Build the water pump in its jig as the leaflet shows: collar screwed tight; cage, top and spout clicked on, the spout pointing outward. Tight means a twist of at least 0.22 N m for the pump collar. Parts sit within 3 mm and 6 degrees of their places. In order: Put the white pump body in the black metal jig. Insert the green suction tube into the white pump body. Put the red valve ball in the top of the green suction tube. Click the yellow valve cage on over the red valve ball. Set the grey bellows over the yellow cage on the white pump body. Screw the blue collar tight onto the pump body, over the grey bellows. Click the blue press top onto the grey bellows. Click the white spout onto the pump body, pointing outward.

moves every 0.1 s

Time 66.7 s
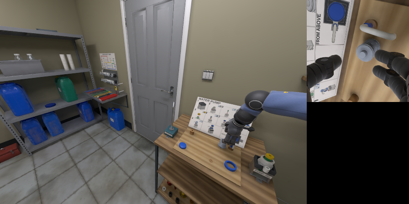C525 R625627382515592536457538418056t500460676i515538678m485538678e662524259

R503506509472500511500
R503508510474500511500
R501516507481500508500e463502548
R500526504490500504500e473496531
R500527500496500500500e483495517
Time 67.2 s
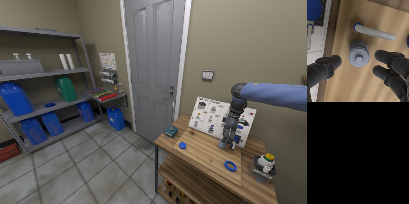C525 R626633384499600499455499411056t500460676i515538678m485538678e646523280

R500522499e492502509
R499513499e497505505
R499505500e499504502
hold
hold
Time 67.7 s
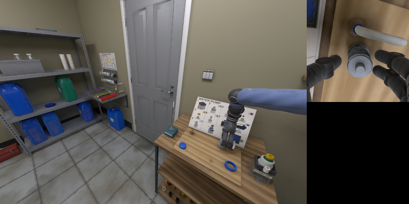C525 R626642384499600498454497411056t500460676i515538678m485538678e644523283

Rt500501500i500499500m500498500
Rt500504500i500495500m500495500
R498499500
Rt500504500i500495500m500495500
Rt500504500i500496500m500495500
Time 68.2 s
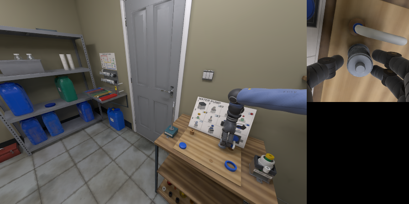C525 R626642384499600498454497411046t500464676i515533678m485533678e644523283

Rt500504500i500496500m500495500
Rt500504500i500496500m500495500
Rt500504500i500496500m500495500
Rt500504500i500496500m500495500
Rt500499500i500496500m500499500
Rt500501500i500499500m500499499
